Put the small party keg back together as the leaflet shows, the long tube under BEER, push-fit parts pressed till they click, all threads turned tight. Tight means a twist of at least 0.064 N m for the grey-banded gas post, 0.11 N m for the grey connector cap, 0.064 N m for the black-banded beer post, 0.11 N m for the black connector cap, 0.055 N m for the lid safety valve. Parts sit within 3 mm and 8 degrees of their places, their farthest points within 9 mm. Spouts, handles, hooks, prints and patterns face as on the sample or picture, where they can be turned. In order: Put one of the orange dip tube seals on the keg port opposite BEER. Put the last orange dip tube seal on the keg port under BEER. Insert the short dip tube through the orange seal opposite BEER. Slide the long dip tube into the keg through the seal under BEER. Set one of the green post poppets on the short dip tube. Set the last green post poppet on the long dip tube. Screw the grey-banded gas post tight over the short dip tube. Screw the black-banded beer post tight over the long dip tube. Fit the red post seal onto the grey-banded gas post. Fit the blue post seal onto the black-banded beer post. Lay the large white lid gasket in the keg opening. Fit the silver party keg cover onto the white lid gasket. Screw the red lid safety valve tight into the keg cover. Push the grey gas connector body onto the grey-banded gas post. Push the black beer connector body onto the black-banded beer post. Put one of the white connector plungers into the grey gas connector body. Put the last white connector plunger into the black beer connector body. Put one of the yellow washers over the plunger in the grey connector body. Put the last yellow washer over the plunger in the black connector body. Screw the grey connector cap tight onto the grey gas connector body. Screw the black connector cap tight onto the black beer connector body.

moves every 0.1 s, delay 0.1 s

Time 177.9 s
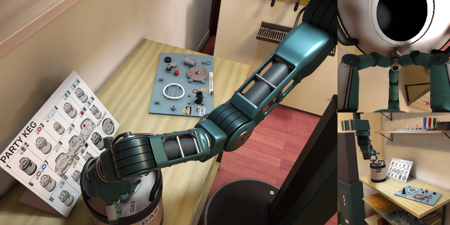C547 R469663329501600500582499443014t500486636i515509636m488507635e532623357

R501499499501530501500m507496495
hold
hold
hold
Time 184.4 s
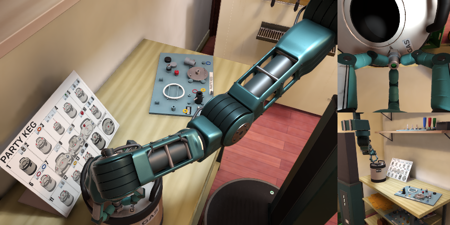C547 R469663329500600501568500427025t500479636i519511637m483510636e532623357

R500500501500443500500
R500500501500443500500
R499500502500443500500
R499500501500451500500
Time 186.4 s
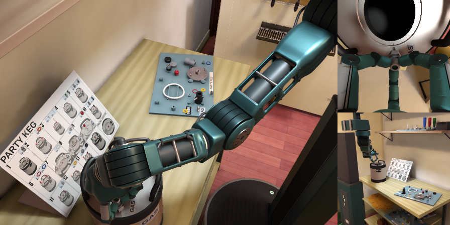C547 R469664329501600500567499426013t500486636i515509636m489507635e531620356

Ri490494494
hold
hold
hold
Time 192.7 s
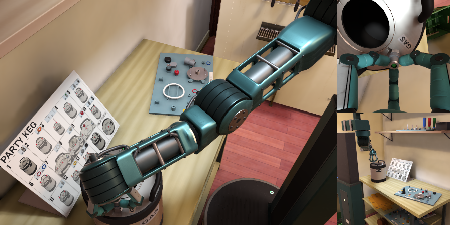C547 R469663329500600500537500407018t500482637i517510636m488507636e528611354

R500500500500467500500t500496499i502501500
R501501500500457500500i499500500
R501501500500448500500t500499500
R500500501500443500500t500501500
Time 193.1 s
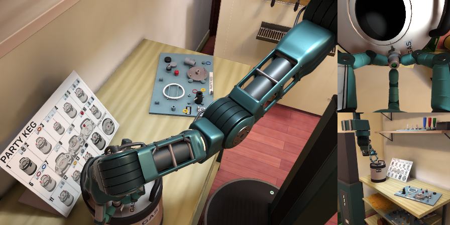C547 R469663329500600500579500439026t500478636i519511636m483510636e534626358

R500499502500443500500
R500500501500443500500
R499500501500449500500
R499500501500470500500
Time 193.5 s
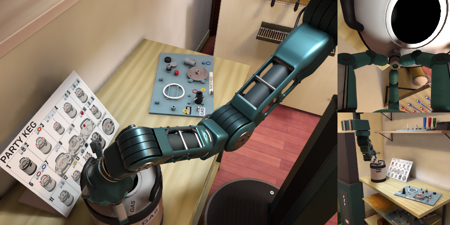C547 R469663329500600501599500515025t500479636i518510636m482510636e536635366

R499500501499489500500
hold
hold
Rt500504500i497498500m503498500
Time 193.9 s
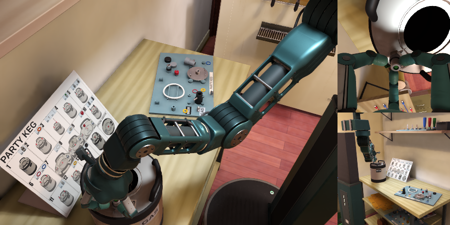C547 R469663329500600500595500532025t500479636i518510636m482510636e535635367

R501500500500501500500t500505500i496498500m504498500
R500500500501502500500i498499500m504498500
R500500500500506500500t500504500i501500499m504498500
R500500499500525500500t500504500m504498500
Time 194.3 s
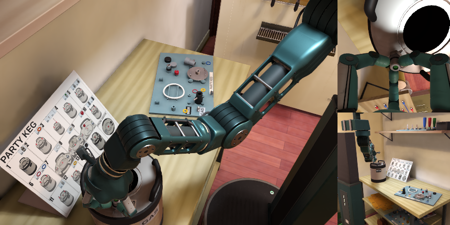C547 R469663329500600501595500530018t500484636i516509637m486508636e535635366

R501500499500546500500i501500500m499500500
R500500499501557500500t500499500m501500499
R500500499501560500500t500501498i495497497m504498497
R500500500501561500500t500504497i491495495m508496495
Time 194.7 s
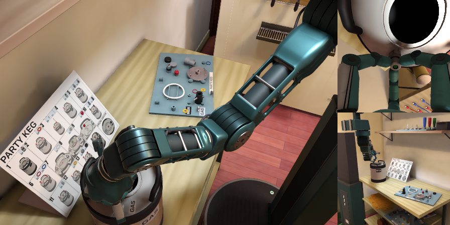C547 R469663329501600500595500468017t500486636i517510637m487508636e534628359

R501499500500557501500t500507496i490494494m509495494
R501499500501536501500m507496495
R501499500501515500500m506496496
hold
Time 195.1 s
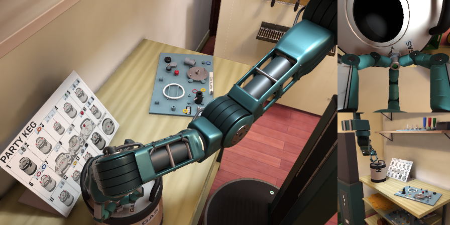C547 R469664329500600501557501418013t500486636i516509636m490506635e530617355

hold
R502499499500504500500t500508494i490494492m508495494
R502499499500510500500t500510493i487492490m510494492
R502499499499516500500
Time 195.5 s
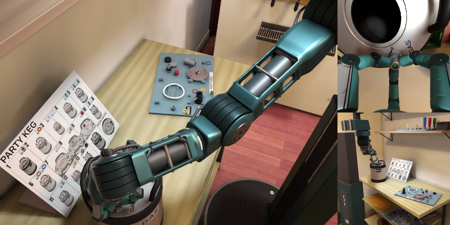C547 R469663329500600501553501415013t500486636i516509636m490506635e529615354

R502499498499521500500i487492490
R502499498500523500500t500510492i486492490
R502499498500516499500
hold
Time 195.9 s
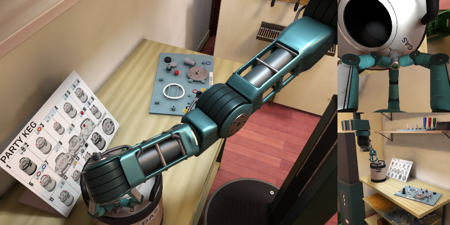C547 R469664330499600501528501404013t500486636i516509636m490506635e526601352

R502499498
hold
Rt500508494i489493492m509495494
Rt500503498i496497498m503498498
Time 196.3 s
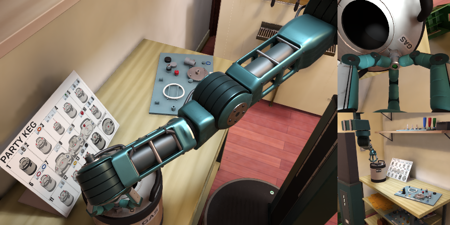C547 R469664330500600501525501403013t500486636i516509636m490506635e525599352

Rt500499500i500500501m499500500
R502499498t500499500i501501500
Rt500498500i502501500m498501500
Rt500498499i502501499m498501500
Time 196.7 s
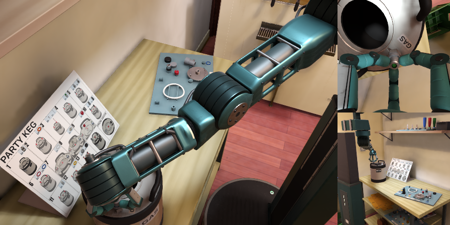C547 R469663329500600501525501403016t500483637i517510636m489506635e525599352

Rt500495499i504503500m494503500
Rt500494499i503502500m493504501
Ri501501500
Rt500499500
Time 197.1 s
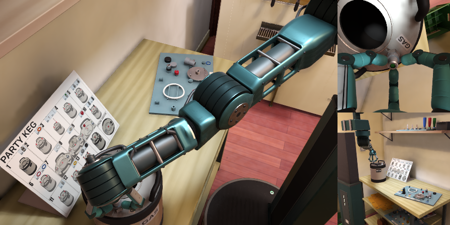C547 R469663329500600501525501403028t500477636i520512636m482510636e525599352

hold
hold
R500500500500499500500
R500499500500492500500m499500500
R500498500500484500500
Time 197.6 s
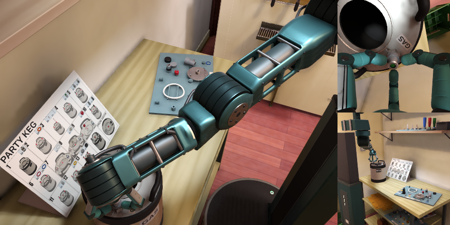C547 R469663329500600501526500404028t500478636i520512636m481511636e526602352

R501498501500479500500
R500497500500478500500
R500492503500483500500
R498484508
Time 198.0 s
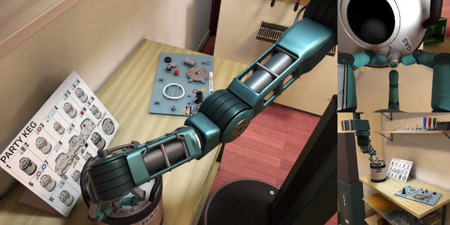C547 R469662329500600501553500415029t500478636i520512636m481511636e530615354

R494481521
R490486537500503500500
R488493552500506500500
R488496561500507500500
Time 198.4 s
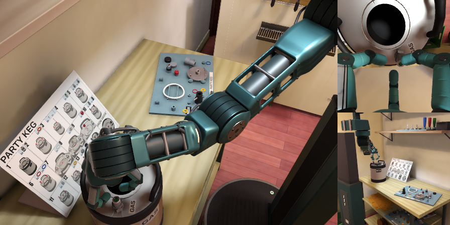C547 R466656339500600501554501416029t500478636i520512636m481511636e527620361

R491498565500507500500
R494500565500506500500
R498505564500506500500
R500513562500506500500
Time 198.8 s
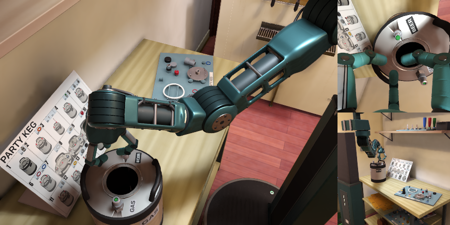C547 R462655366500600500546500411029t500478636i520512636m481511636e525628376

R503521560501507500500
R505526559501507500500
R509528558501506500500
R511529556500506500500
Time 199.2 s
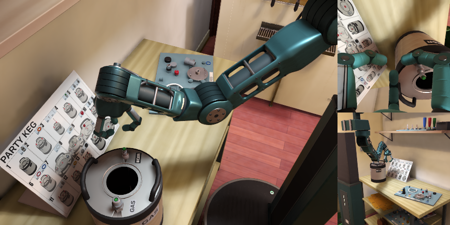C547 R464664390500600500537500407029t500478636i520512636m481511636e528638389

R514529555500506500500
R517529556500507500500
R520529555501507500500
R522529553501507500500
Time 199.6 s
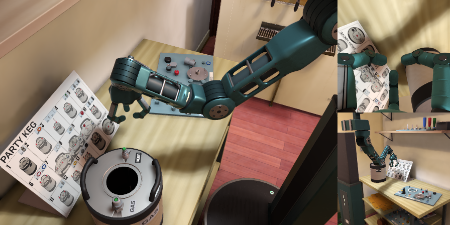C547 R469676413500600500528500404029t500478636i520512636m481511636e535647401

R525528552501506500500
R528528551500506500500
R530529549500507500500
R532529547500507500500
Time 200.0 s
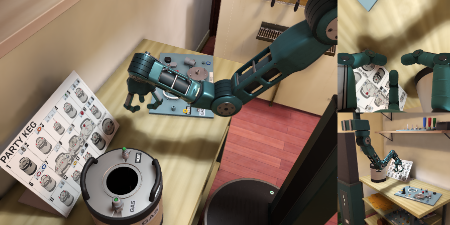C547 R479688435500600500520500402029t500478636i520512636m481511636e546654411

R535529545501507500500
R538528544501507500500
R538528540501507500500
R536528535500506500500
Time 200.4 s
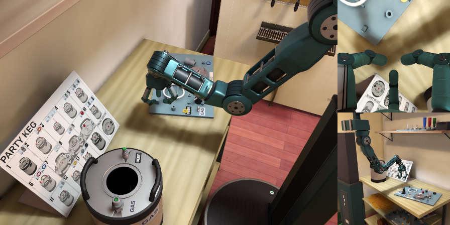C547 R494699453500600500510500400029t500478636i520512636m481511636e557660416

R529529526500505500500
R517528515
R506522505
R501511501
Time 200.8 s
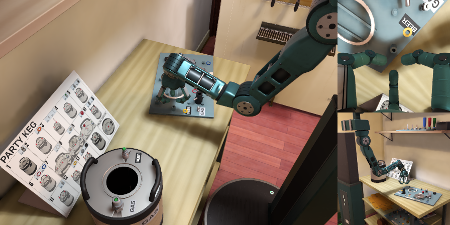C547 R504711463500600500504500400029t500478636i520512636m481511636e564662417

R500503500
hold
hold
R499507499
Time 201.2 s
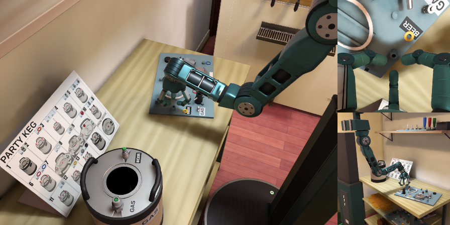C547 R504713463500600500504500400029t500478636i520512636m481511636e564662417

R499515499
R499519499
R500519500
R500517500
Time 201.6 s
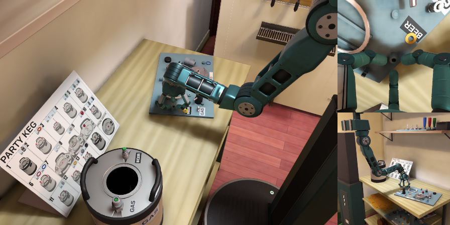C547 R503719463500600500504500400029t500478636i520512636m481511636e564662417

R500514500
R500508500
hold
hold
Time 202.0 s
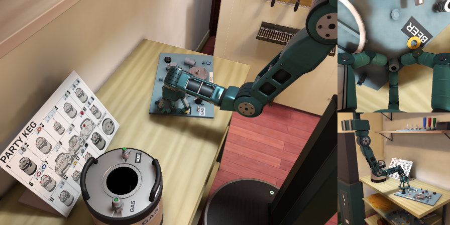C547 R503723463500600500504500400029t500478636i520512636m481511636e564662417

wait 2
Rt500502500i498499500m502499500
Rt500505500i496498500m504498500
Ri496498500
Rt500504500i496498500m504498500
Rt500503500i496498500m504498500
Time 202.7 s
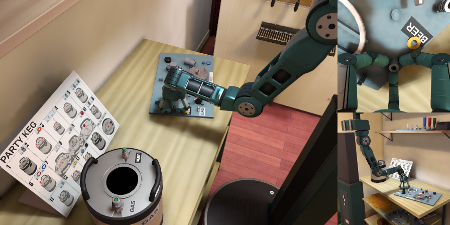C547 R504723463500600500504500400021t500482636i517510636m484509636e564662417

Rt500503500i496498500m504498500
Rt500499500i496498500m504498500
Ri501500500m504498500
Rt500502499i496498498m503498498
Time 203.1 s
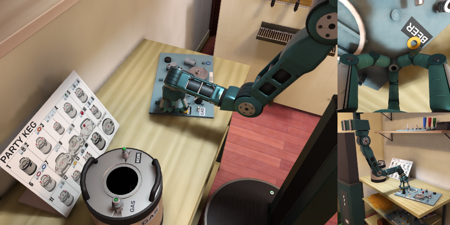C547 R503723463500600500504500400015t500483636i514508637m488507637e564662417

Rt500509495i488493491m510494491
Rt500512493i485491488m514492488
hold
hold
Rm513493490
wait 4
R500499499
hold
hold
R500499498
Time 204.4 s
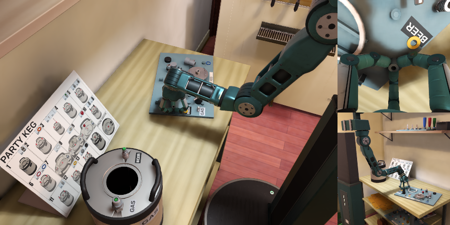C547 R503723463500600500504500400012t500485636i513507636m489506636e564662417

Rt500510493
R499499497t500511492i484492487m514493489
R499500497t500510493i485492488m513493490
R499499495t500511492i484492487m513493489
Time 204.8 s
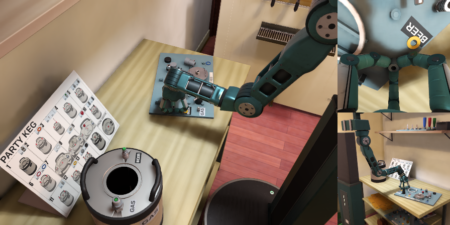C547 R503723462500600500504500400012t500485636i513507636m489506636e564662416

R500499494t500510493i485492488m513493490
R500500493t500512491i483491486m514492488
R500500491t500510493i485492488m513493490
R499499489500499499500t500512492i483491487m514492489
